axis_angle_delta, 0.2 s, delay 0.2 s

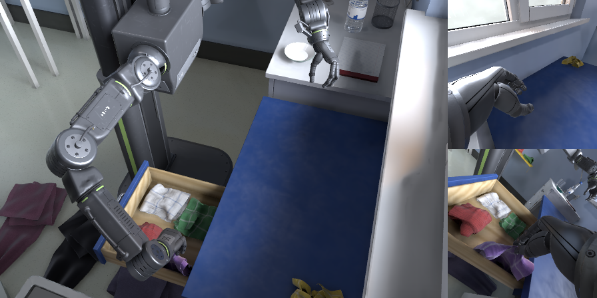R 264 -531 141, 0 9 -100, 0 100 9, 0, tips 12 32 106, 21 40 105, 4 43 106, -10 36 101, -24 40 92. L 531 26 334, -14 -56 -82, -95 31 -5, 29, tips 13 -18 105, 18 -60 105, 3 -60 105, -11 -60 102, -23 -62 92. Base. Camera 606 -992 1217, -23 60 -77, 95 32 -3

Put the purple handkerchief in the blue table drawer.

right position: 0.0 1.8 -3.5; rotation: -1.00 0.01 0.08 0.4; thumb: 0.4 2.7 -1.2; index: -0.4 -1.0 -0.4; middle: 0.0 -0.9 -0.5; ring: 0.0 0.0 0.0; little: 0.0 0.0 0.0
left position: 0.0 0.0 0.0; rotation: -0.97 -0.26 -0.05 0.1; gripper: 3.0; thumb: 0.0 -0.1 0.0; middle: 0.0 -0.1 0.0; little: 0.0 0.0 0.0
base: 0.0 0.0 0.0
